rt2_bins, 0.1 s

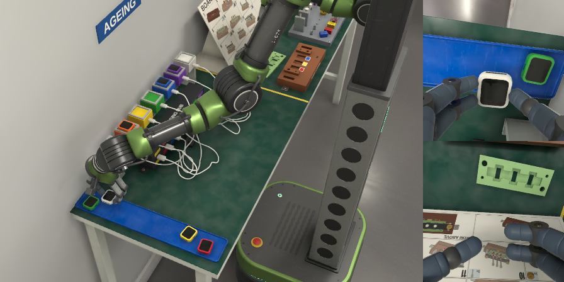R 337 -289 157, 8 1 -100, -15 99 0, 22, tips 0 -20 130, 12 19 131, -12 19 131. L 469 579 63, 0 -7 -100, 100 4 0, 33, tips 0 25 145, 12 -24 147, -12 -24 147. Base. Camera -214 1330 1292, 30 -63 -72, -90 -43 0

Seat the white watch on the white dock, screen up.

0 128 128 128 128 128 128 211 128 128 128 128 128 128 128 128 128 127 127 147 128 128 101 219 128 128 128 128 128 128 128 128 128 128 128 128
